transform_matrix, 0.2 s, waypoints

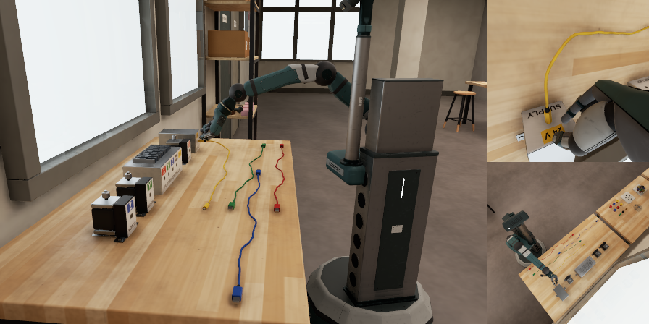R 198 740 82, 62 65 -43, -68 18 -71, 8, tips 15 30 124, 17 63 125, 6 44 71. Base. Camera -1396 850 439, 94 -17 -29, -18 -98 1
matrix: 0.385 -0.682 0.622 0.198 -0.733 0.183 0.655 0.740 -0.560 -0.708 -0.430 0.082; gripper: 0.008; thumb: 0.015 0.030 0.124; index: 0.017 0.063 0.125; middle: 0.006 0.044 0.071
base: 0.000 0.000 0.000

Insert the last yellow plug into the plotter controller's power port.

matrix: 0.390 -0.683 0.618 0.195 -0.731 0.179 0.659 0.734 -0.560 -0.709 -0.429 0.108; gripper: 0.015; thumb: 0.015 0.025 0.124; index: 0.016 0.068 0.125; middle: 0.006 0.044 0.074
base: 0.000 0.000 0.002
